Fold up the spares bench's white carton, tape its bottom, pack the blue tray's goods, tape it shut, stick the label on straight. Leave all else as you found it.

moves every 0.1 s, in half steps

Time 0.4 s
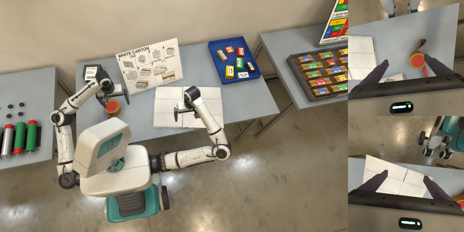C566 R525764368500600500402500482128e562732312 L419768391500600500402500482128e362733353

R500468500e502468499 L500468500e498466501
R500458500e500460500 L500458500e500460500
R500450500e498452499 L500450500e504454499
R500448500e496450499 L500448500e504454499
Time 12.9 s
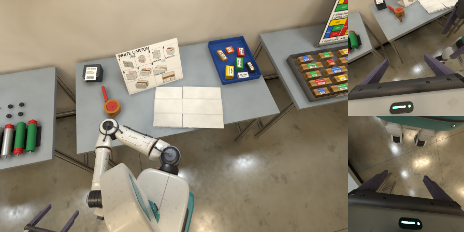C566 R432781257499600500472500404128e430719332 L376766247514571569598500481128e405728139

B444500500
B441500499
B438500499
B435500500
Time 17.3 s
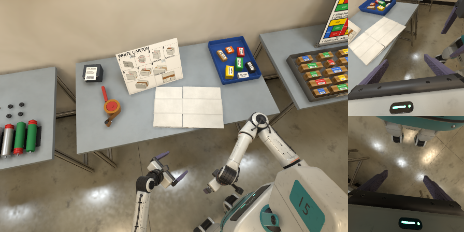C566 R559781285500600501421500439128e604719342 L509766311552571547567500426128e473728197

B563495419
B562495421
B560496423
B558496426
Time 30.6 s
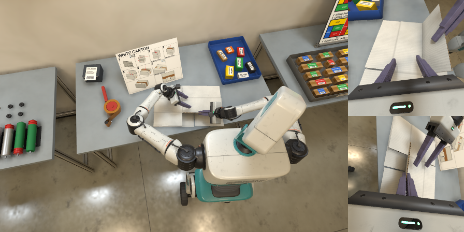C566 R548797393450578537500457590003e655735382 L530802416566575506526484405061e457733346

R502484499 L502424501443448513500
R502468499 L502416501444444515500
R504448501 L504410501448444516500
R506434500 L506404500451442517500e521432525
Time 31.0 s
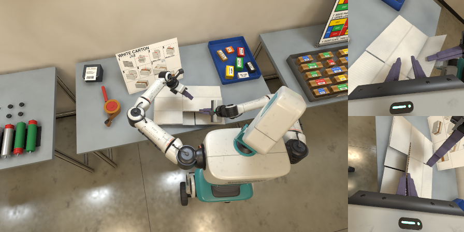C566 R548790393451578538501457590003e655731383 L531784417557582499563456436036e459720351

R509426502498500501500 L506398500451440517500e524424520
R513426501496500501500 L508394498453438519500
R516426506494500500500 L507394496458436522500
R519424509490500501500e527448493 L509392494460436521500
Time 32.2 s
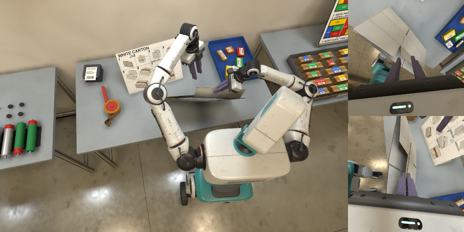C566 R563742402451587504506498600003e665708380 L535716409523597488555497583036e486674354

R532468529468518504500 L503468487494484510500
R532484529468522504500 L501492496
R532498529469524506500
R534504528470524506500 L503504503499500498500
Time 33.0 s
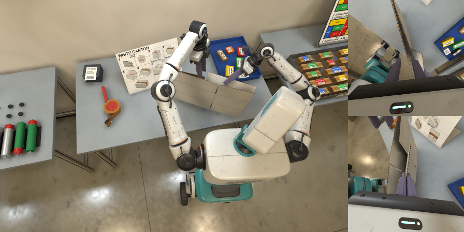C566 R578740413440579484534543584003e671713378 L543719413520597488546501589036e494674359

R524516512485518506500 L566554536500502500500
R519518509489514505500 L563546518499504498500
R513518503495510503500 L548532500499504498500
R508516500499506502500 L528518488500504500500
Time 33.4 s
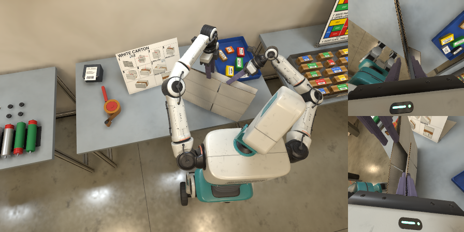C566 R583744415436575485542551575003e676717375 L556729418520597487548502588036e503679365

R502510499 L514508490
R502504499498500501500
hold
R500498500
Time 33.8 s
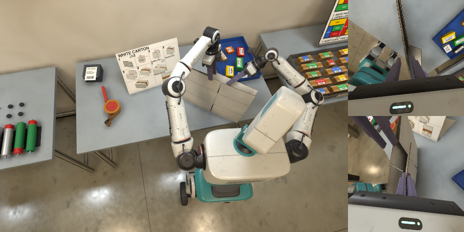C566 R583745415435575485542552574003e677718375 L558730417520597487549502587036e504679365

hold
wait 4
L503522497499500498500
L507544494501500496500
R498498501 L509554494501500496500
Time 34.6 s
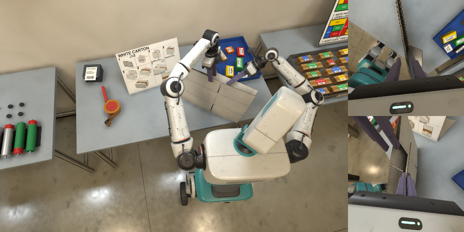C566 R583745415435575485542552574003e677718375 L559735416521597487549501587036e501681365

L509548494501500496500
L505528497
L502508499
hold
hold
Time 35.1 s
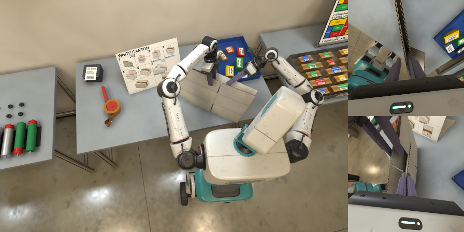C566 R583745415435575485542552574003e677718375 L560742416523597487549500587036e498683366

L500500500500500500464
hold
hold
hold
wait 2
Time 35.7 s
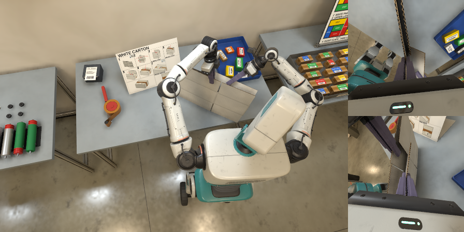C566 R583745415435575485542552574003e677718375 L560742416523597487549500587003e498683366

hold
hold
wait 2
R505498509501502502500 L491498484509502494500
R510498520501504502500 L482498465518502489500e420480457
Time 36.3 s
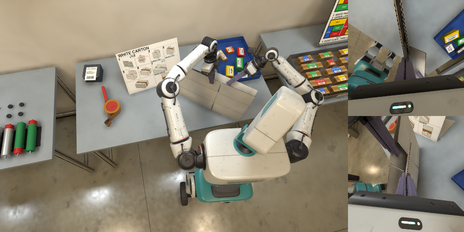C566 R584745416435575485543552574003e677718375 L560742415524597490549497587002e495682364

R512496536500506500500 L476498448519504487500e409482446
R511500551500508500500 L475498438517508487500
R508502562500512500500 L478500433517510487500
R505504565502514499500 L486500431515514488500
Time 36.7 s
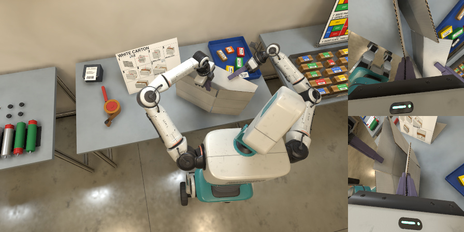C566 R586744426434574488546553571003e673717377 L554742402532595504552479583002e475680351

R497502567501516498500 L493498436508516492500
R489502567501518498500 L502496444503516495500
R483502567502520499500 L507498450499518498500
R479502561502522499500 L512498453499520498500
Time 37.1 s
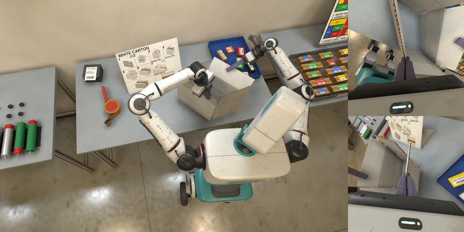C566 R584744441433574495554553566003e664715381 L554742389535594503561475575003e468681345

R472500557502522499500 L519498456501520498500
R465500555502522499500 L523498461501520498500
R461500550502524499500 L527498468501522498500
R457500542502524501500 L530498473501522498500
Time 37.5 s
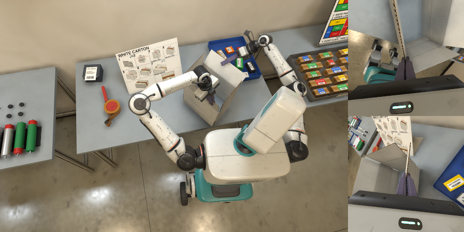C566 R577744452434575506564552557003e654713383 L558742380535594497571475565003e469681346

R457500534502524501500 L532498479501522498500
R455500526502524501500 L531498485501522498500
R460498519501524502500 L527498493503522495500e516498514
R466498513501524502500 L520498497503522495500
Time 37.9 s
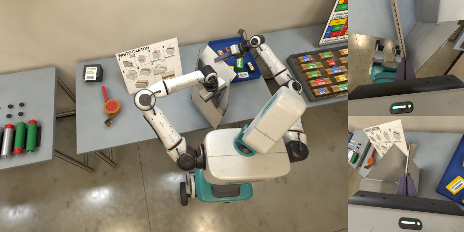C566 R568745458436575516573551546003e649711384 L564742377534594491581476553003e474680350

R478500510501524504500 L510500499503522495500
R490502509501526502500 L499500498501524496500
R506502507501524502500 L484502496499524496500
R519502503502524501500 L470504496499524496500
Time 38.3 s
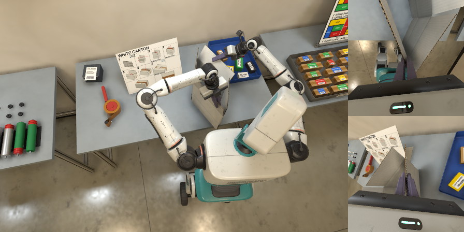C566 R566744458439575525578552535007e652711384 L564742377533594487588475541006e475681352

R545502498501524502500 L449504501499522496500
R567502488500522500500 L428504511499520498500
R579504469498518499500e587490469 L418504528499516502500
R578504450494514500500 L421504546500514506500
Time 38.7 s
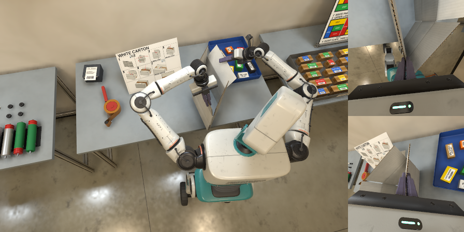C566 R578744455443573537582551525003e669710378 L550742380530593481593476529003e468687350

R566504437492510500500 L434502561500512508500
R550506433494506500500 L448504568500510508500
R530508442493504498500 L465508557502506508500
R516510459 L482512540502504508500
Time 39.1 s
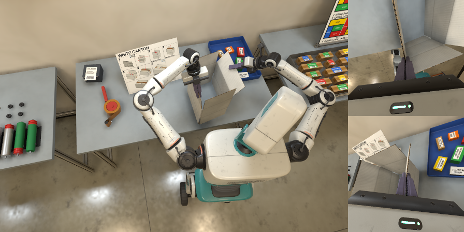C566 R590744443445573541583552519003e684710370 L539741392523595477596482523003e471688354

R506510478 L492510523
hold
R499504498
R500502500496500499500 L497506503
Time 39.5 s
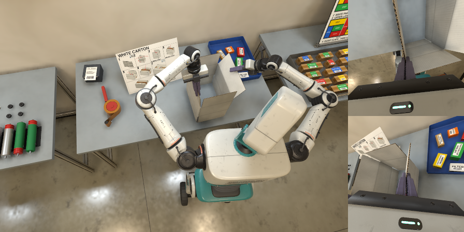C566 R591745440446574540584552518003e686710368 L538742395521595478596484522003e473688355

R500502500
hold
L501500502500500500500
hold
hold
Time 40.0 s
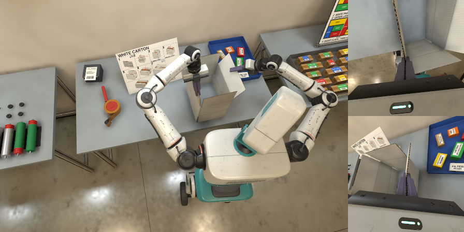C566 R591745440446574539584552518003e686710368 L538742395520595477596485522003e474688356

L498502501
R499504498498500499527 L498502501501500498527
hold
hold
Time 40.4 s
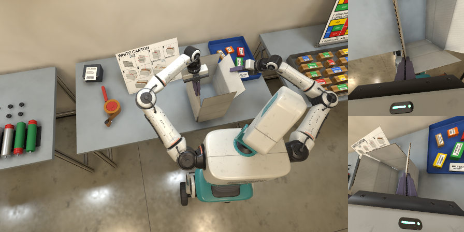C566 R591745440446574540584552518006e686710368 L538742395520595478596485522002e474688355

hold
R499498502 L500500500
hold
hold
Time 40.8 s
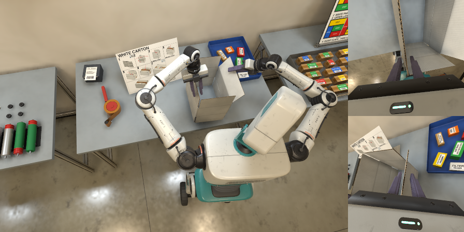C566 R591746440446575539584552517030e686710369 L538742395521595478596484522030e473688355

hold
hold
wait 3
R519476487500500500540 L495484505500500500540
R536450474499496498540 L490466509500500500540
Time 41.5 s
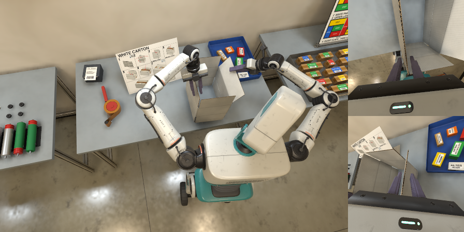C566 R594742438446575539584551518033e687709368 L537740396521595478596484522030e473688355

R535442470503480489540 L489450511500500500540
R522450475509462479540 L487444514501500502540
R498454486511448472540 L481448524504500507540
R479454491511438470537 L479456530507500511540
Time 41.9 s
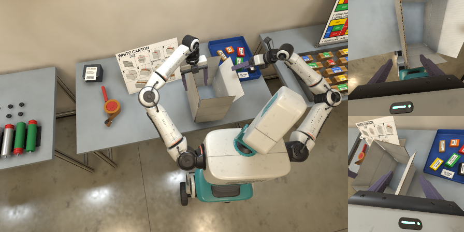C566 R596730433449581527581535547106e685704368 L534728400518596480597486522108e477683355

R465452495511432470500 L486456516503500505530
R460450496509430473500 L497456497497500497500
R460452496510428477500 L506464482496500493500
R466460497510432483500 L505476474496500493500
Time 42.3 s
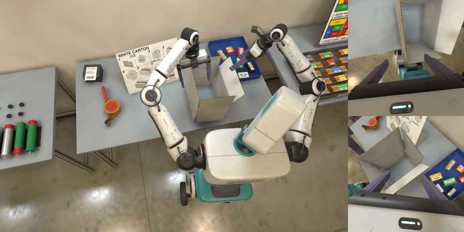C566 R588720432456589507549518585110e665695377 L533720399520596479596485522128e480680355

R481476497506460490500 L503490481
R494492500501488496500
hold
hold
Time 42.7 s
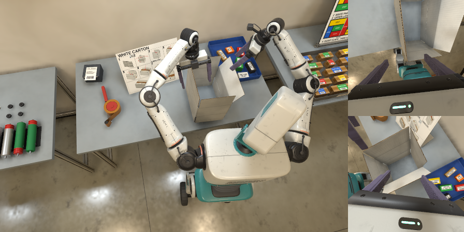C566 R587718432458591502539515591110e656692378 L534719397521595478596484522128e478680354

L500500500
hold
B498500503
L500500500 B490500513
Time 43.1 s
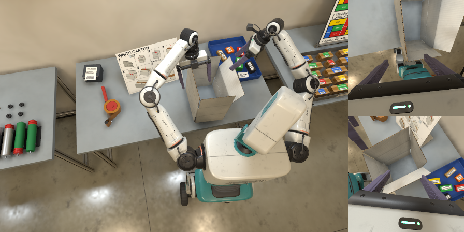C566 R586718432458591503539515591110e656692378 L533719397521595478596484522128e478680354

B480500526
L496498493 B470499539
R497496495 B461498550
B453497560
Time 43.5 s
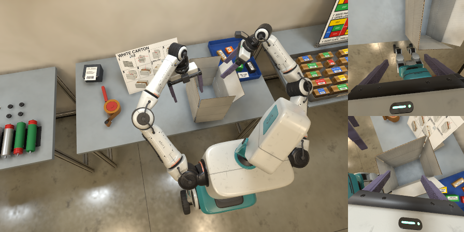C566 R569718417458591497526516595110e647692374 L521719375524595481592484535128e473680330

R499498498 L499498498 B448497567
R499498496502498501500 B445497571
B444496573
R500500500500500500500 B445496572
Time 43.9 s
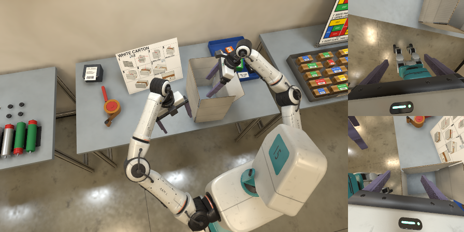C566 R545718387460591488504515599110e632692363 L508719335528595487582484555128e471680282

R502500501 B448496569
B452497563
B458498555
B466499544
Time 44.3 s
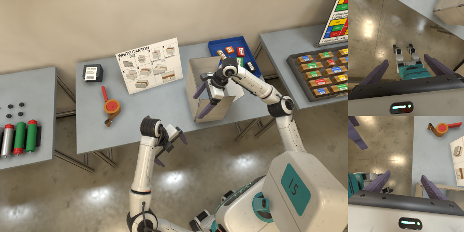C566 R532718359463591481486515598110e620692350 L505719301529595493571484569128e479680240

R501502504 B476499532
L502502506 B486499519
B496500508
R502502506 B506500506
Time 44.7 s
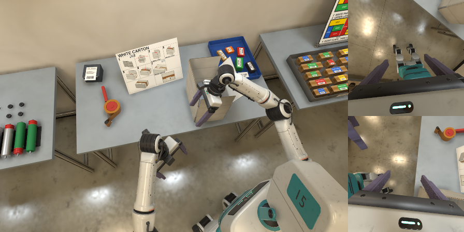C566 R529718351464591479481515597110e617692346 L505719292530595494567484572128e483680226

B515500512
B523501521
R496502499 B531501529
B538501537
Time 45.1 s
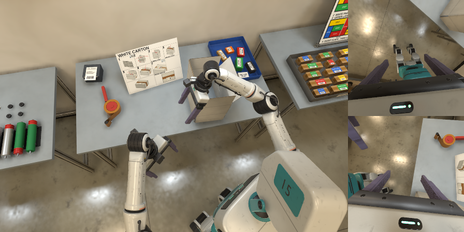C566 R513718355465591476474515595110e604692354 L493719294530595496562484577128e478680226

B545502544
B552503549
R496502499 L496502499 B557503554
B561503558
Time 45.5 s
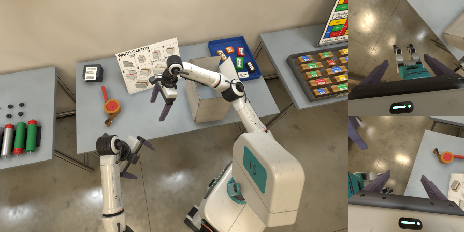C566 R478718357469591471459515590110e570692370 L469719294530595501549484586128e465680225

B565504562
L499500498 B567504564
B568504564
B568504564
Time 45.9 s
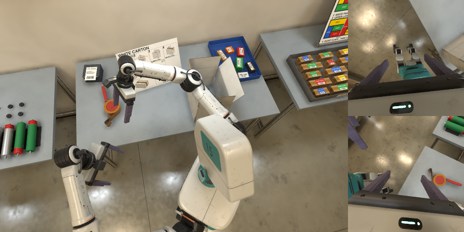C566 R435718352476591465442515580110e523692382 L438719288530595507531484594128e448680219

B567504564
B565504562
B562503558
B557503554
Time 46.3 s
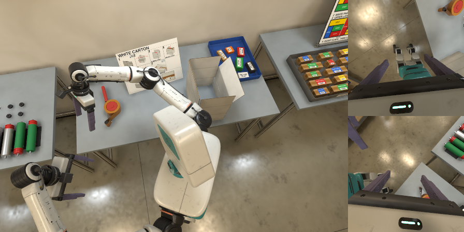C566 R396718339483591462428515568110e476692386 L410719277528595512513484598128e433680211

B551503549
B545502543
R502498499 L502498499 B539501537
B531501530
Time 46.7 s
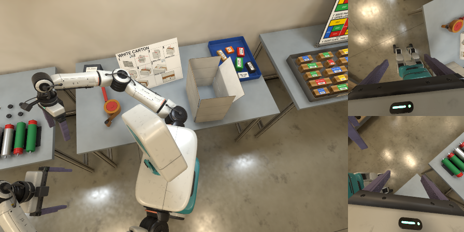C566 R371718326488591460420515558110e442692382 L393719267526595516500484599128e424680204

B523500522
B515500514
R505498503 L503498503
R503498503
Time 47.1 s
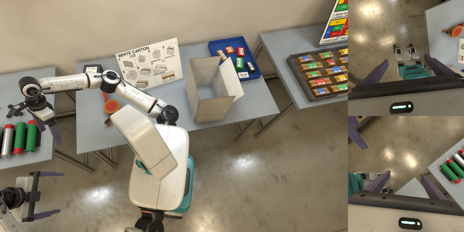C566 R364718323489591459418515555110e431692380 L389719264526595516497484599128e420680201

hold
L502500499
hold
hold
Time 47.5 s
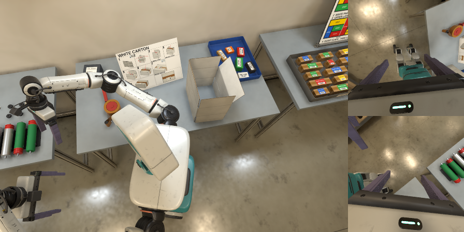C566 R365718323489591459418515555110e431692381 L389719264526595516497484599128e421680202

hold
hold
R506520530505492503460
R512542559510482506460
R516554583510478506460
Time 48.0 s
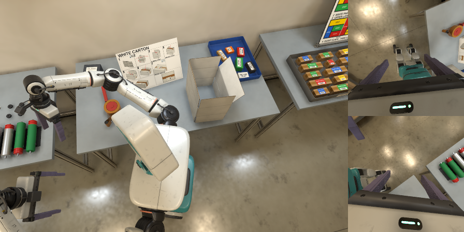C566 R366722329490592462414511550110e433694386 L389719264526595516497484599128e421680201

R518558592512478505500
R522562598511478503460
R522562600511478503479
R521562602511480503500
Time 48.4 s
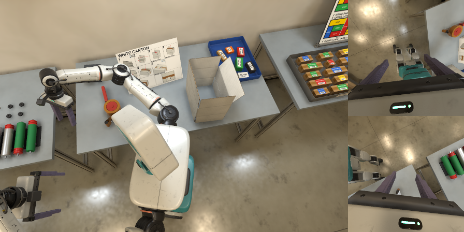C566 R371736351492594468407504536070e440702399 L389719264526595516497484599128e421680201

R521560602511480503500
R521562602511480501500
R520562600511480501500
R520562600511480501500
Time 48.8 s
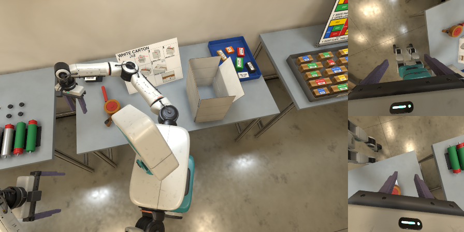C566 R375750373494596474402500521060e448709409 L389719264526595516497484599128e421680201

R520562600511480501500
R520564600509478502500
R520566598509478502500
R520568598511478501500e528514519
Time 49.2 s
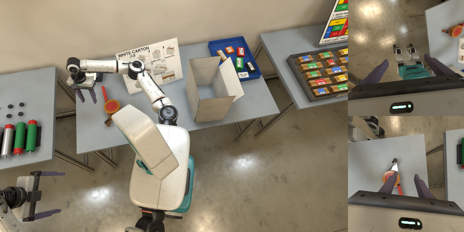C566 R380764395496598480400497504060e455715415 L389719264526595516497484599128e421680201

R519570596513476501500
R518572592513474501500
R517576589513472501500
R514578577515468500500
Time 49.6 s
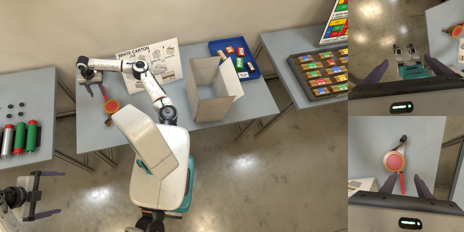C566 R384778413499599487401497487060e459719418 L389719264526595516497484599128e421680201

R512578559515468500500
R507572533510476499500
R504560514506486498500
R499536502
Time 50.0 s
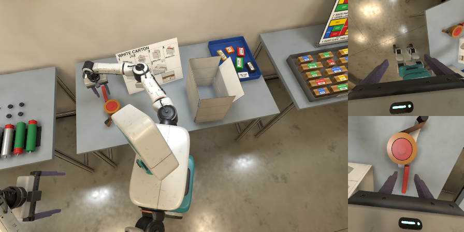C566 R386796425502600496406500466060e459724417 L389719264526595516497484599128e421680201

hold
hold
hold
hold
R498542501500498500500
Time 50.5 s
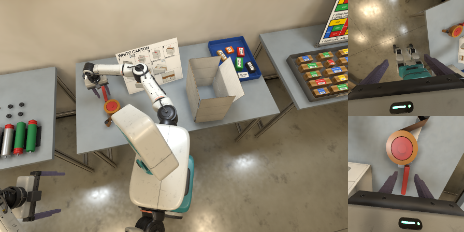C566 R386797425502600496406500466060e459724417 L389719264526595516497484599128e421680201

R496582501
R498580501
R498554501
R500526500
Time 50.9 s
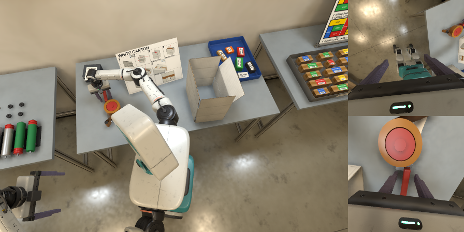C566 R385812425502600496406500465060e457730415 L389719264526595516497484599128e420680201

hold
hold
hold
R500500500501500502460
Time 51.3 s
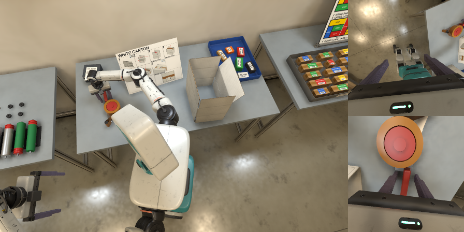C566 R385814425501600496406500465060e457731415 L389719264526595516497484599128e421680201

R500500500501500502460
R500500500500500500460
hold
hold
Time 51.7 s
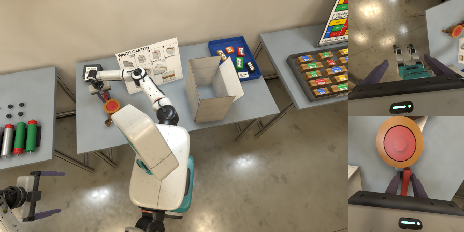C566 R385814425501600496406500465028e457731415 L389719264526595516497484599128e421680201

R500500500500498500461
hold
hold
hold
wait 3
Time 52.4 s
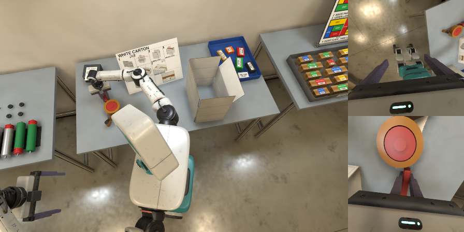C566 R385814425501600496407500464022e457731415 L389719264526595516497484599128e421680201

R500464500 L497508511509506510500
R500426500 L491514521517514518500
R503396495499500498500 L494510518518526520500
R507386488501500496500 L494506516516532521500
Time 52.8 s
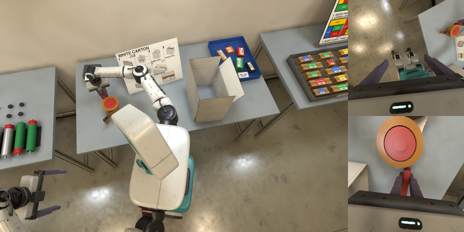C566 R386800425501600498407500464022e459726417 L388721267518596523510475596128e421682197

R507386471500498494500 L494502518513536519500
R508390452500498494500 L496500516511538520500
R508394436502498493500e493458496 L498500515511538520500e499506496
R510398427e490460492 L498498515510536520500
